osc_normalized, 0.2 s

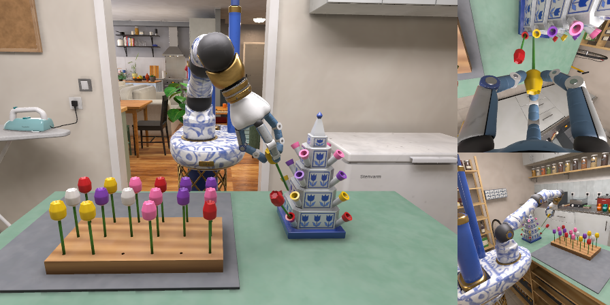R 674 208 266, -5 51 -86, 38 81 46, 27, tips 0 -22 146, 18 10 146, -18 10 146. Base. Camera 1293 88 452, -96 3 -28, 3 100 1

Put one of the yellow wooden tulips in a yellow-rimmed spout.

[-0.012, 0.051, -0.035, 0.022, 0.016, -0.010, 0.83, 0.000, 0.000, 0.000, 0.000, 0.000, 0.000, 0.000, 0.000, 0.000, 0.000, 0.000, 0.000]
